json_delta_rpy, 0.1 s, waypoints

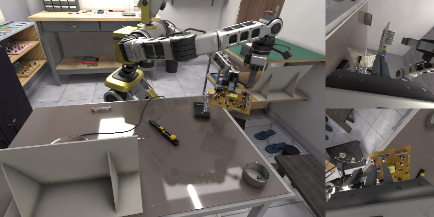R 563 -222 923, 0 0 -100, -14 -99 0, 17. L 506 -179 850, -3 -100 0, 0 0 100, 1. Base. Camera 419 -954 1242, -23 79 -57, 95 30 3

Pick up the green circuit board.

{"right": {"position": {"x": -10.4, "y": -12.8, "z": -43.4}, "rotation": {"roll": 0.1, "pitch": -0.2, "yaw": 0.0}}, "left": {"position": {"x": 0.4, "y": 0.6, "z": 0.6}, "rotation": {"roll": -0.2, "pitch": 0.0, "yaw": 0.0}, "grip": 0.00}, "base": {"forward": 0.0, "left": 0.0, "turn_left": 0.1}}
